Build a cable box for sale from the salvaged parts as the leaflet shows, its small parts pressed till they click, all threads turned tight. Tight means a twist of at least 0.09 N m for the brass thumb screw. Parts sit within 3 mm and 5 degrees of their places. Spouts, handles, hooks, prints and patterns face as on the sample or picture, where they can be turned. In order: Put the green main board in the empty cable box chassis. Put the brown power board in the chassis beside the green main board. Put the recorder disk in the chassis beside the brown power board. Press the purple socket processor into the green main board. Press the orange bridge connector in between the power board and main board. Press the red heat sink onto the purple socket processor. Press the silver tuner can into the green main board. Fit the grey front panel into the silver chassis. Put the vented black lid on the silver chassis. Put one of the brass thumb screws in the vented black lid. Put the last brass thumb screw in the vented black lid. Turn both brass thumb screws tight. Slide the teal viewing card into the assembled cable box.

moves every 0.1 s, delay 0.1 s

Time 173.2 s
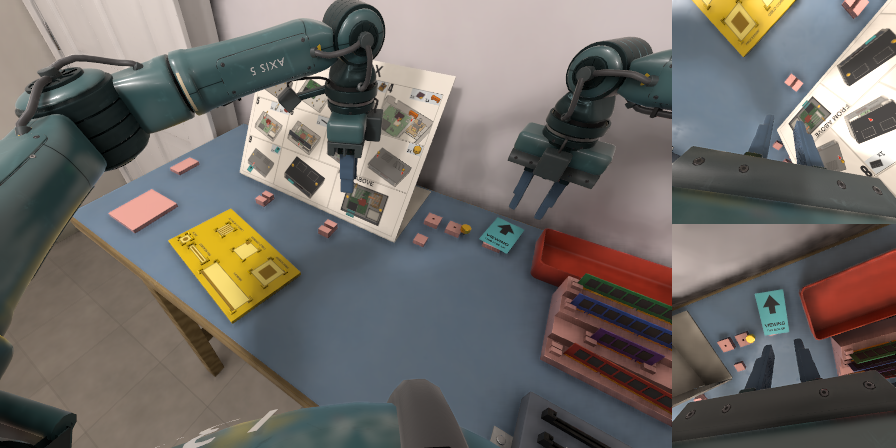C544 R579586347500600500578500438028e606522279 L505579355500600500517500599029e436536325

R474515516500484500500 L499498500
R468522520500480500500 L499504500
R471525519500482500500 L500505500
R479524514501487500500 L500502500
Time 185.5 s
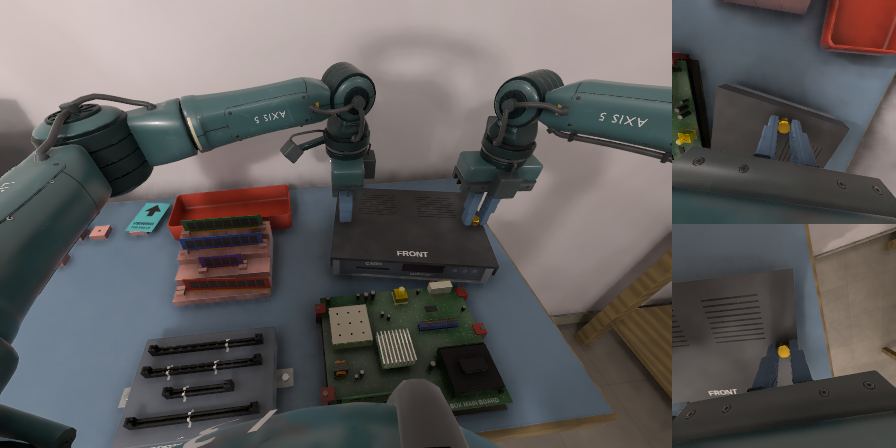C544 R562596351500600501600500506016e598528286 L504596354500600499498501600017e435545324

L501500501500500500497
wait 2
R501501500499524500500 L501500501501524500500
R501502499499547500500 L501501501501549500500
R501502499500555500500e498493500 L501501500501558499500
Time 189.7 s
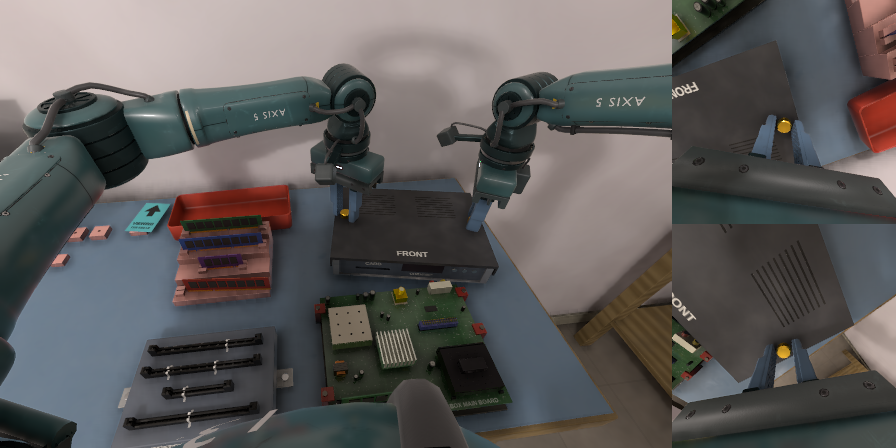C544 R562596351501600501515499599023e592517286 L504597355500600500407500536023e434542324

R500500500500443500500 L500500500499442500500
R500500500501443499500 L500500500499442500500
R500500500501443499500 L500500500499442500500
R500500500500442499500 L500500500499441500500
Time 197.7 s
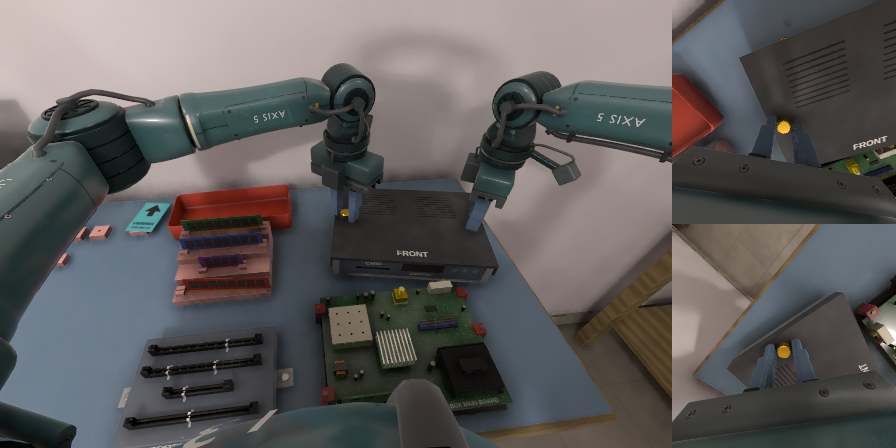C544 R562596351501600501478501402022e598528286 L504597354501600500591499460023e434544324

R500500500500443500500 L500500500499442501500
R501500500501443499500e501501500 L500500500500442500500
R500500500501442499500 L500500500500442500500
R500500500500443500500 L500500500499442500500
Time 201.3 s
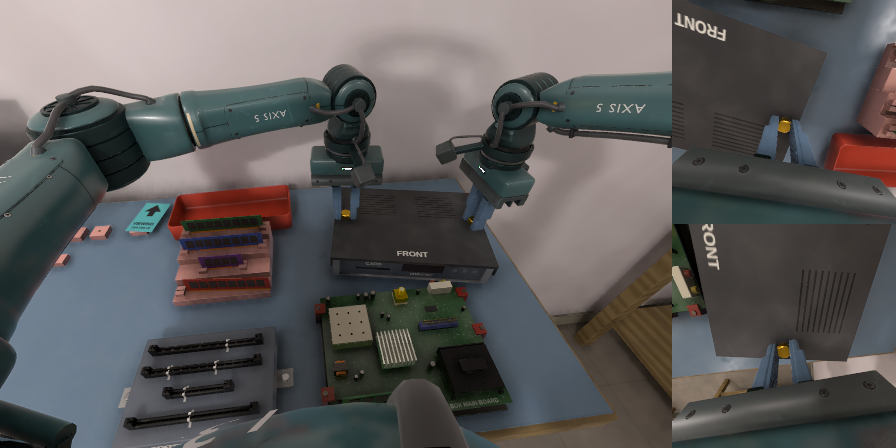C544 R562596351501600501500499600016e594519286 L504597354500600500402500521017e435543324

R501501500499557501500 L500500500500558499500
R501501500499554501500 L500500500501554500500e499495500
R501501500500534500500 L500500500501534500500
L500500500500512500500
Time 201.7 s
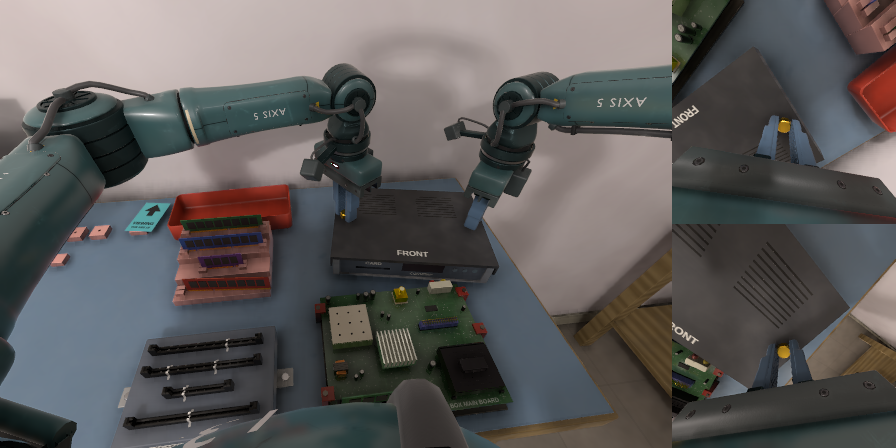C544 R562596351500600501566499575016e592516286 L504597354500600500441500581016e434541324

hold
hold
R500501500500500500510 L500500500500500500506
R500501500500500500506
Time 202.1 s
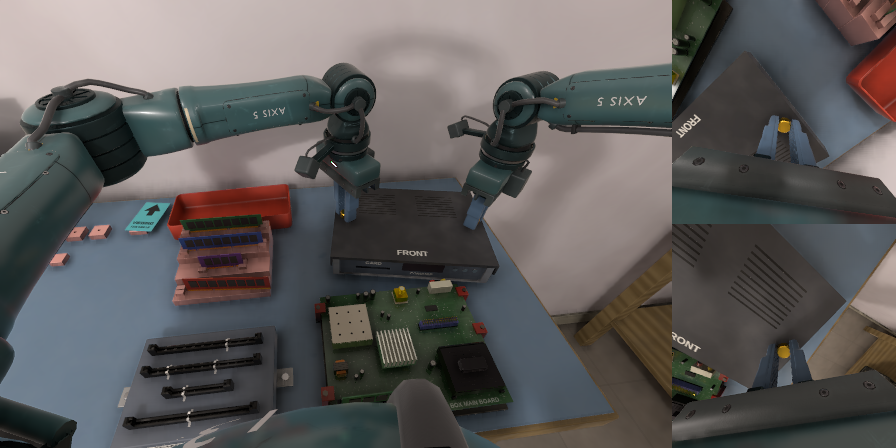C544 R562596351500600501567499574021e592516286 L504597354500600500443500582021e434541324

R500500500
hold
R500499500500496499500 L500500500500495500500
R500500500500476499500e500501501 L500500500499475500500
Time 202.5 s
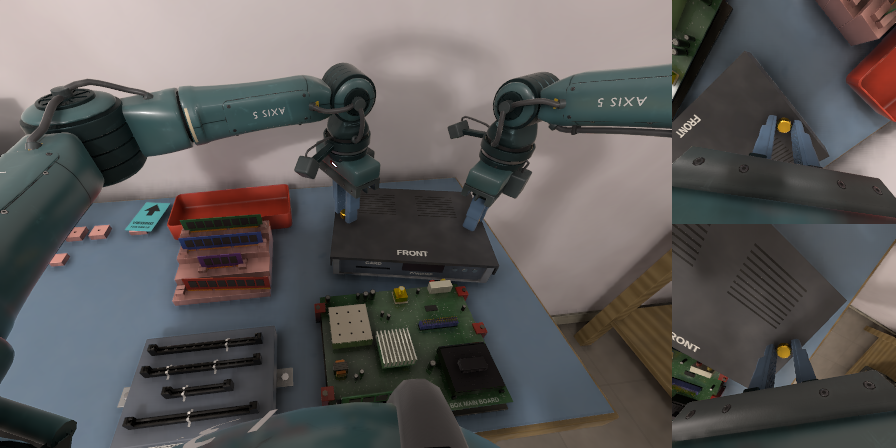C544 R562596351501600501565499576022e592516286 L504597354500600500441500580022e434541324

R500500500500454500500 L500500500499454500500
R500500500500444500500 L500501500499444500500
R500500500500443499500 L500501500500442500500
R500500500501443499500 L500500500500442501500
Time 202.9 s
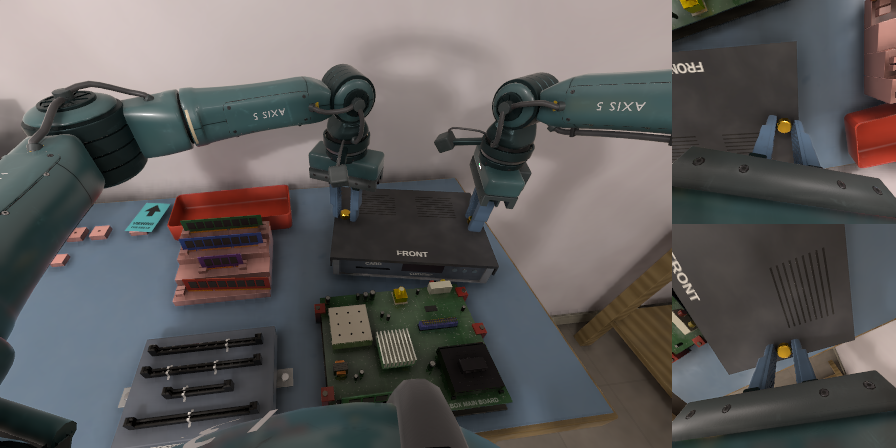C544 R562596351501600501493499600022e594519286 L504597354500600500401500515022e434542324

R500500500501442500500 L500500500499442500500
R500500500500442500500e503506500 L500500500499441500500
R500500501500443499500 L500500500499441500500
R500500500501442499500 L500500500499442500500
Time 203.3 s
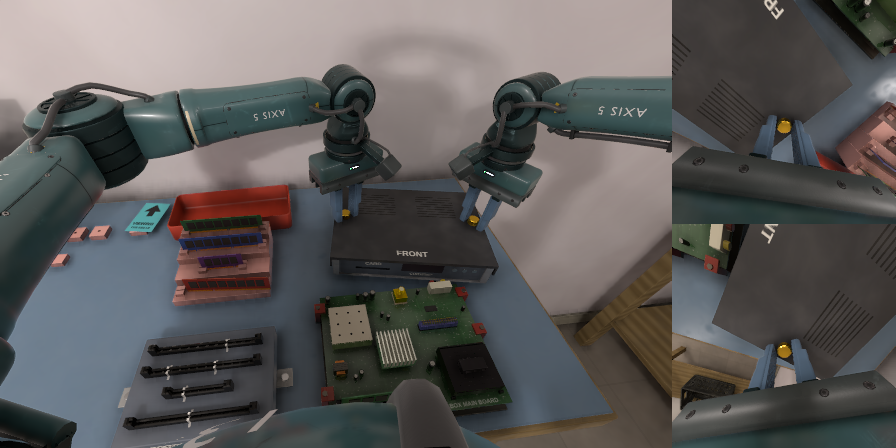C544 R562597351501600501419500559022e595523286 L504597354500600500426500433022e434542324

R500500500500443500500 L500500500500443500500
R500500500500443500500 L500500500500442500500
R500500500501443499500e502504500 L500500500499442500500
R500500500501443499500 L500500500499442500500
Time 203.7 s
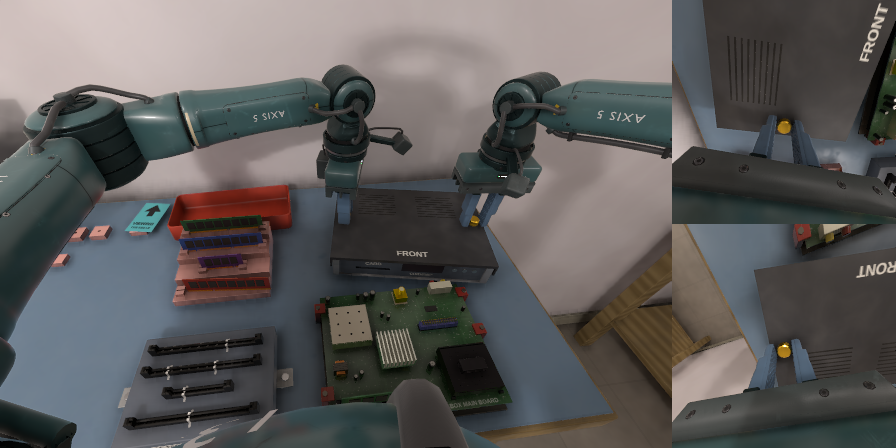C544 R562597351501600501403501476022e597525286 L504597354500600500505500400022e434543324

R500500500500442499500 L501500500499442500500
R500500500500443500500 L500500500499442501500
R500500500500443500500e501503500 L500500500499442501500
R500500500501443499500 L500500500500442500500
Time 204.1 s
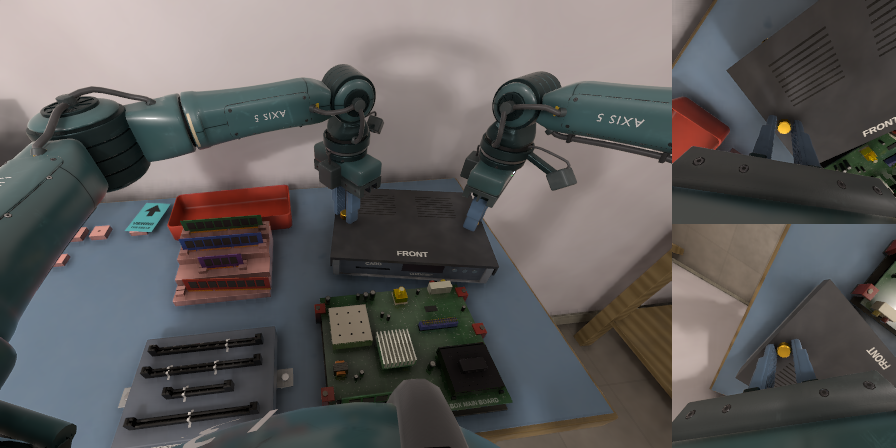C544 R562597351500600501456501410022e598528286 L504597354500600499580500440022e434543324

R500500500501442499500 L500500500500442500500
R500500500500442500500 L499500500499441500500
R501500500500443500500 L500500500499442501500
R500500500500443499500e500502500 L500500500499442501500
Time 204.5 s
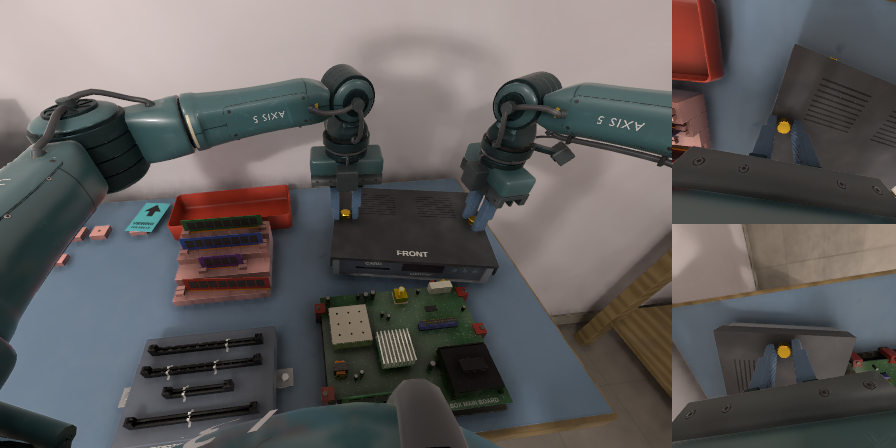C544 R562596351500600501542501409022e599530286 L504597354500600500597500525022e434544324

R500501500500443499500 L500500500500442500500
R499500500501443499500 L500500500500442500500
R500500500501443499500 L500500500499442500500
R500500500500443499500 L500500500499442500500
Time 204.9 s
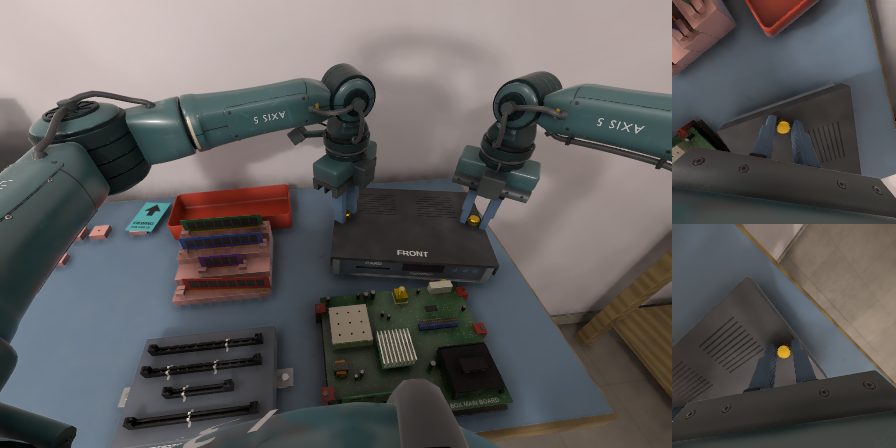C544 R562596351501600502596500473022e599531286 L504597354500600500542500591022e434544324

R500500500500446499492e500500500 L500500500499446500492
R500500500500466500500 L500500500499467500500
L500500500500488500500
hold
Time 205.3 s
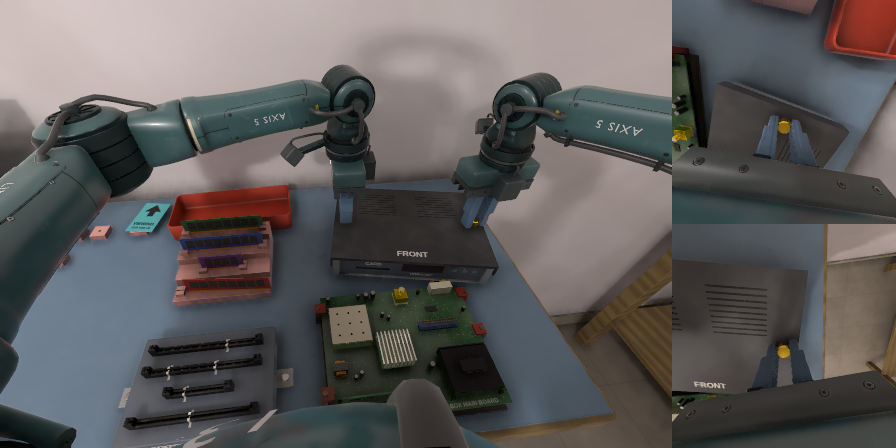C544 R562597351500600501597499524016e599532286 L504597354500600500491500600017e434545324

R500500500500504500500 L500500501500504500500
R500500500500524500497 L500500501500525500497
R500500500499546500500 L500500501501547500500
R500500500499556501500 L500500501501557500500
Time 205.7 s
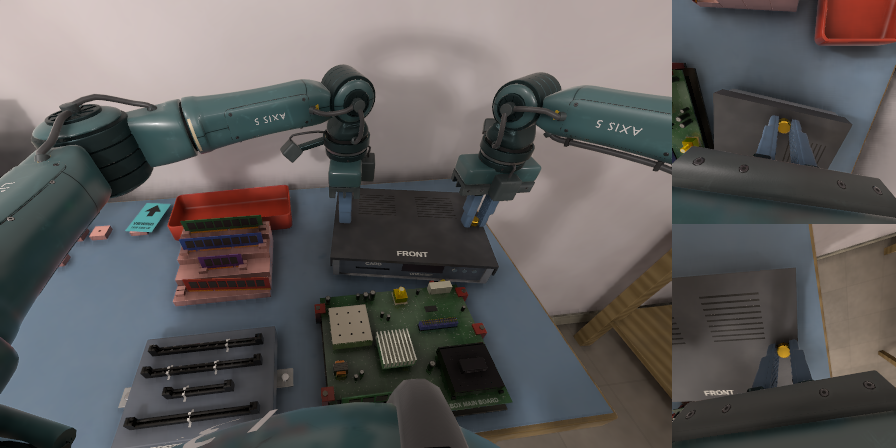C544 R562597351501600501599499488016e599531286 L504597354500600500527500596017e434545324

R501500500500557501500 L500500501501558500500
R501500500500557501500 L500500500501558499500
R500500500500557501500e498494501 L500500500501558499500
R500500500500558501500 L500500500501558500500
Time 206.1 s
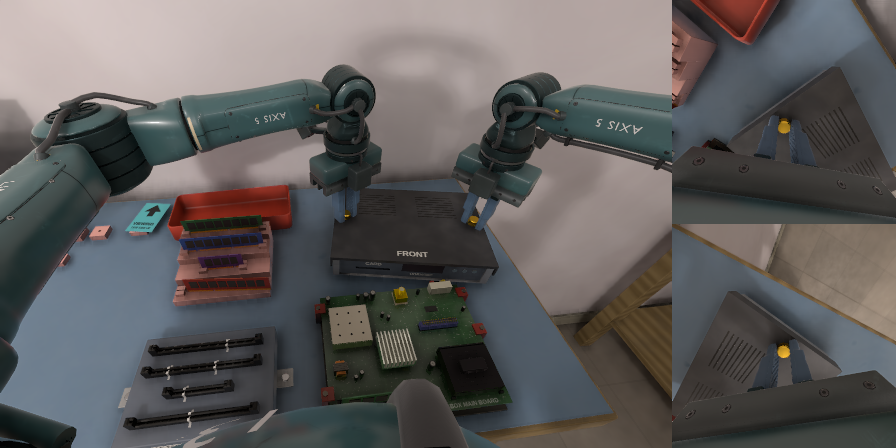C544 R562597351501600501555501417016e598530286 L504597354500600499592500540017e434544324

R500500500500558501500 L500500501501558500500
R500500500500557501500 L500500500501558499500
R500500500500557501500 L500500500501558499500
R500500500500557501500e498495501 L500500500501558499500
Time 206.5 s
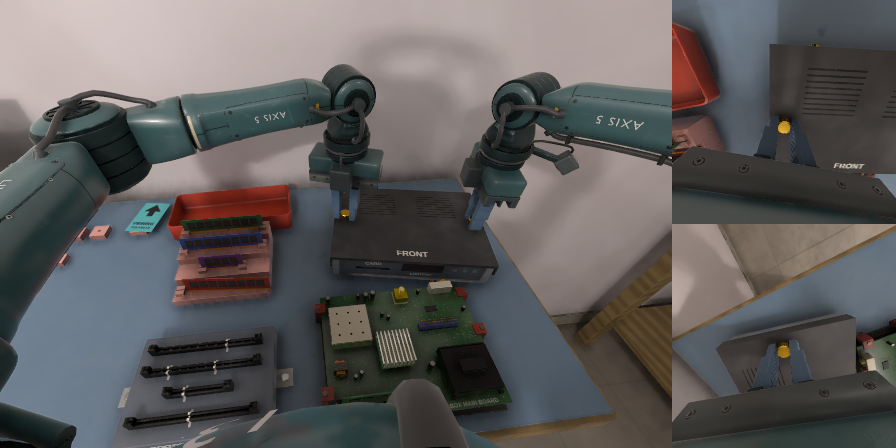C544 R562597351501600501471502404016e598528286 L504597354500600500589500454017e434544324

R500500500500558501500 L500500500501559499500
R500500500500558501500 L500500500501559500500
R500500500499558501500e497493500 L500500500501558500500
R500500500500558501500 L500500500501558500500
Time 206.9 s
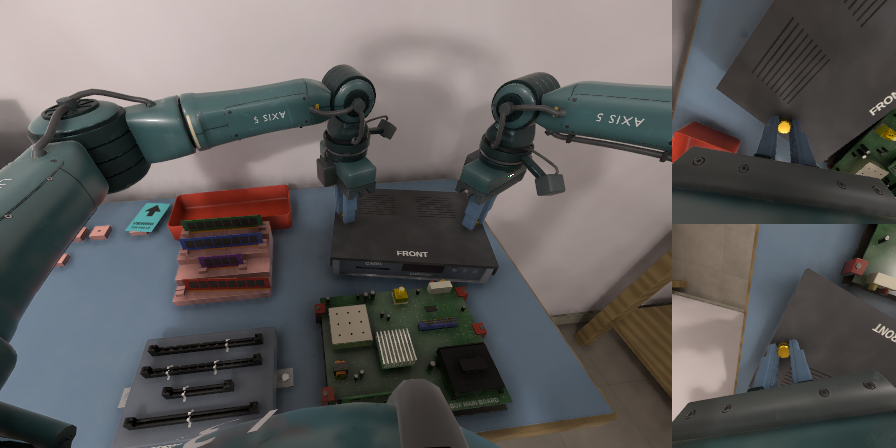C544 R562597351501600501408501461016e597526286 L504597354500600500521500402016e434544324

R500500500500557501500 L500500501501558500500
R500500500500557501500 L500500501500558500500
R500500500499558501500 L500500501500558500500
R500500500499557501500 L500500501501558499500
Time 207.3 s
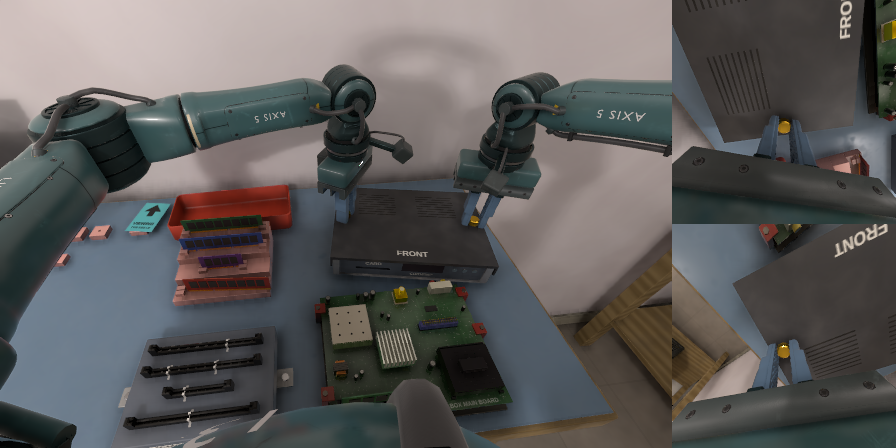C544 R562597351501600501411500546016e596523286 L504597354500600500437500422016e435543324

R500500500500557501500 L500500501501558499500
R500500500500557501500e496490500 L500500501501558500500e500496500
R500500500500557501500 L500500501501558500500
R500500500500558501500 L500500501501558499500
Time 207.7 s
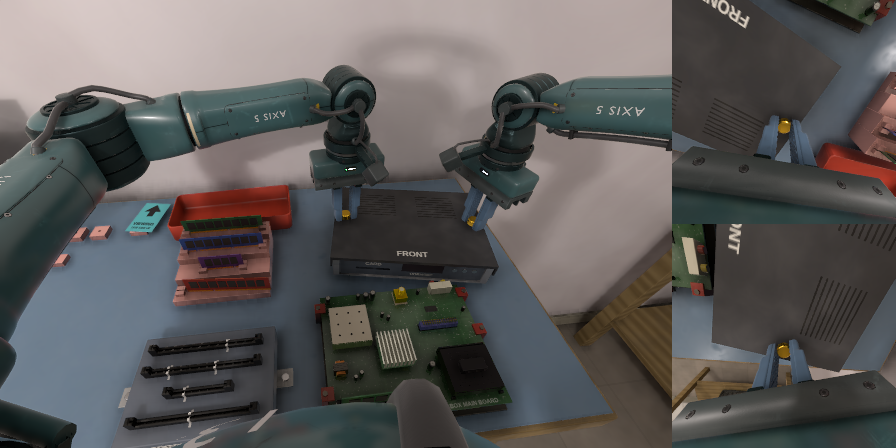C544 R562597351501600501478499597016e594520286 L504597354500600500400500499017e435543324

R500500500500558501500 L500500501501558499500
R500501500499558501500 L500500501501559499500
R500501500499553501500 L500500501501554500500
R500500500500532500500 L500500501501533500500
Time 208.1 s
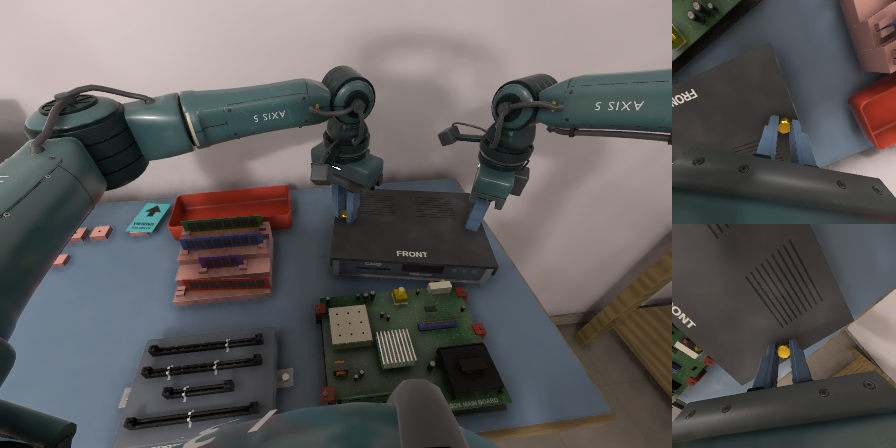C544 R562597351501600501559499581016e592517287 L504597354500600500435500576017e434543324

R500500500500511500500 L500500501500512500500
hold
hold
R500500500500500500507 L500500501500499500506
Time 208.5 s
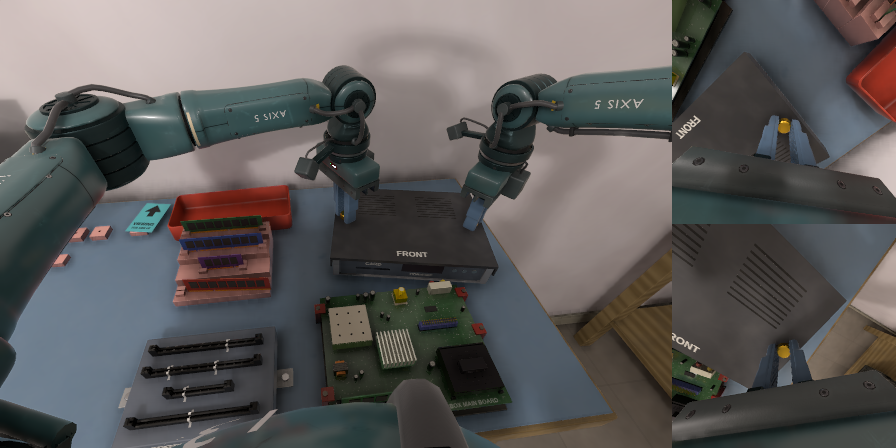C544 R562597351501600501567499574016e592517287 L504597354500600500443500582017e434543324

hold
hold
L501500499
R500500500500496500500 L501500499500496500500
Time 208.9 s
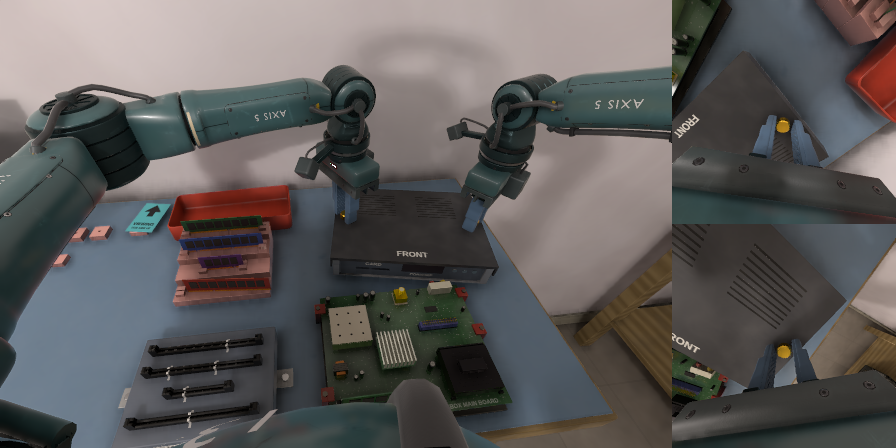C544 R562597351501600501567499574023e592517286 L504597355500600500443500582023e435543324

R500500500500476500500 L500500500500476500500
R500500500500454500500 L500500500500454500500
R500501500500445499500 L500500500500445500500
R500500500501444499500 L500500500499443500500
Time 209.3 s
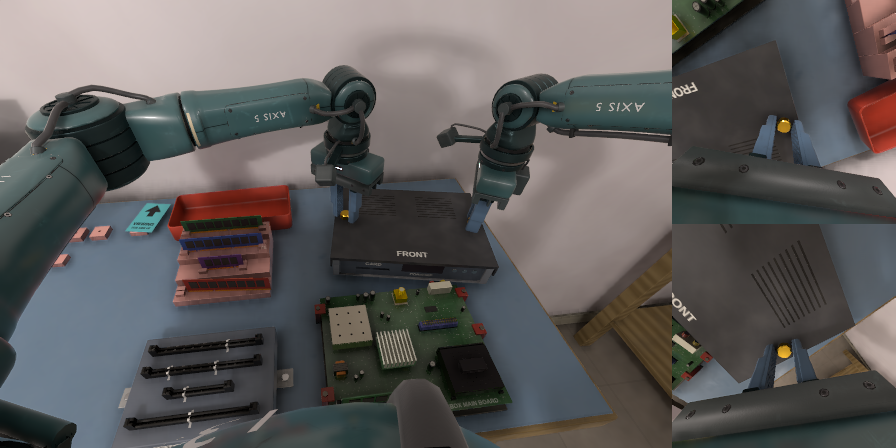C544 R562597351501600501516499599023e594519286 L504597354500600500407500538023e434543324

R500500500500444500500e503505499 L500500500499443500500
R500500500500443500500 L500500500499443500500
R500500500501443499500 L500500500500443500500e499498500
R500500500501443499500 L500500500500443501500
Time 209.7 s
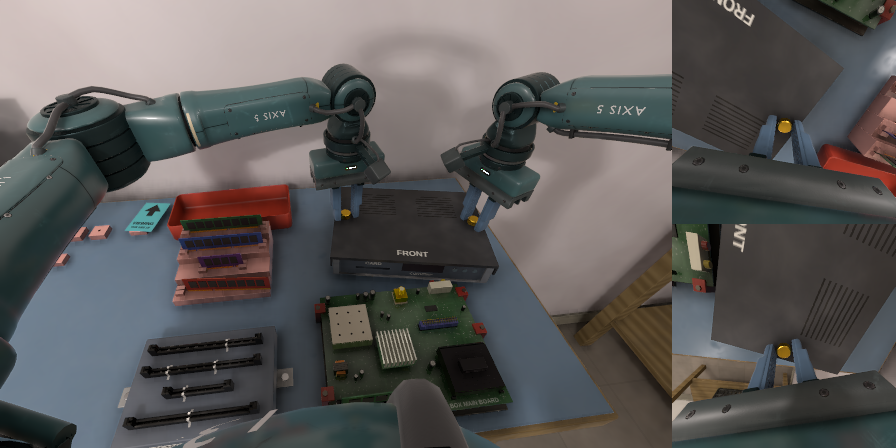C544 R562597351501600501435499576023e595522286 L504597354500600500412500453023e434543324

R500500500500444499500 L500500500499443500500
R501500501500444500500 L500501500499443500500
R500500500500443500500 L499500500499443500500
R500500500501443499500 L500500500500443500500
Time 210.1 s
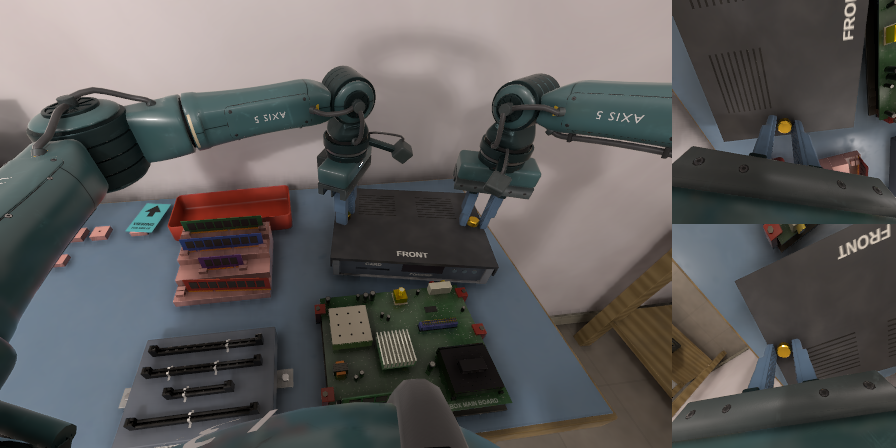C544 R562597351500600501400500500023e597525286 L504598354500600500479500402023e434543324

R500500500501444499500 L500500500500443500500
R500500500500444500500e501504500 L500500500499443500500
R500500500500443500500 L500500500499443501500
R500500500501443499500 L500500499499443501500
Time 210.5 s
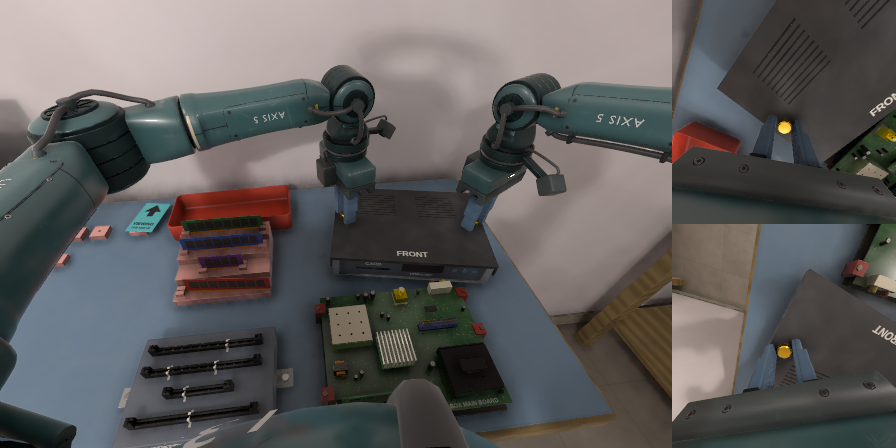C544 R562597351500600501435501424023e598527286 L504597355500600500561500421023e434544324

R500500500501444499500 L500500499500443500500
R500500500500443499500 L500500500500442500500
R500500500500443499500e500501500 L500500501499443500500
R500500500500444500500 L500500500499447500500
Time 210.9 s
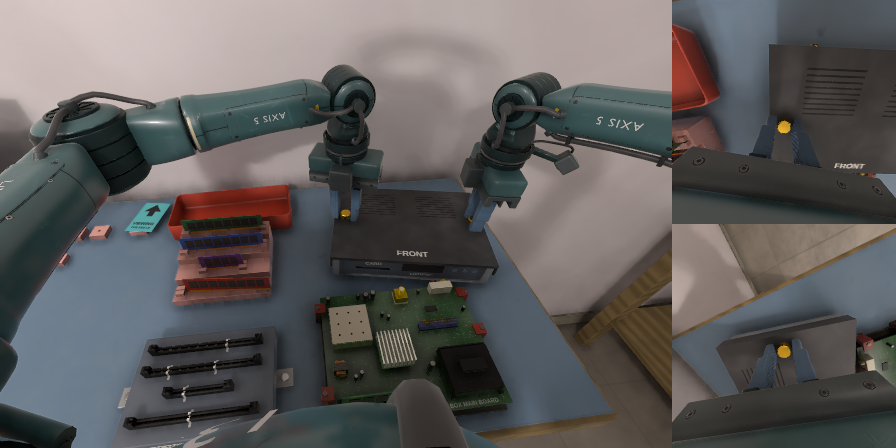C544 R562597351501600501516501401023e598529286 L504597355500600500600500496023e434545324

R500500500500444500500 L500500500500467500500
R501500500500447499490 L500500500500489500500
R500500500500467499500
R500500500500489500500
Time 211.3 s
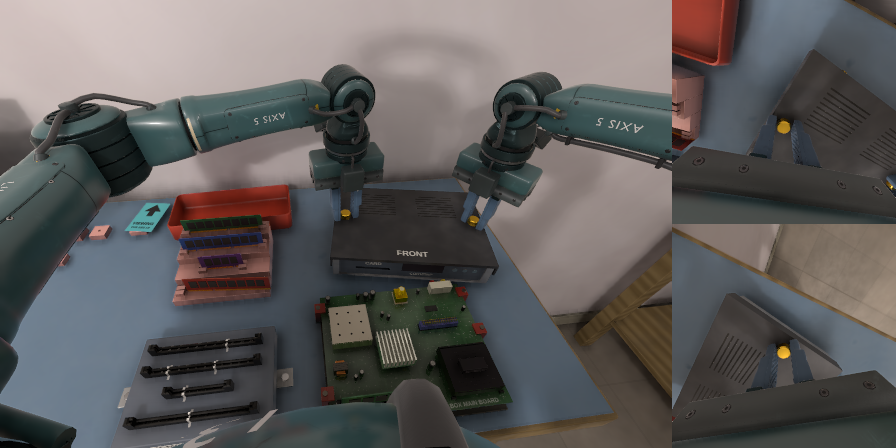C544 R562597351501600501576500435016e599531286 L504597354500600500597500525023e434545324

R500500499500498500500
R500500499500504500500 L500500500500500500491
R500500500500523500496
R500500500500543501500 L500500500500504500500
